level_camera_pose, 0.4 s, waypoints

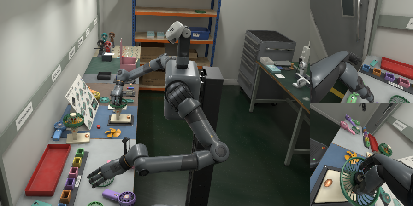R -229 985 1960, -1 100 -1, -37 -1 -93, 52, tips 17 12 124, 27 80 125, 6 81 125, -13 40 67. L -203 894 1070, -43 77 48, 74 -1 67, 96, tips 17 13 122, 29 -106 123, 6 -107 125, -18 -107 121. Base. Camera 1128, 2 44 90, 100 -4 0
R443746740499600499463499407052t500500500i500500500m500500500r500500500 L449724517457577548574499567096t500500500i500500500m500500500r500500500 B500500500

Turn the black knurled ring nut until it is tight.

R443746740499600500543500410052 L449724517458576549574498567096
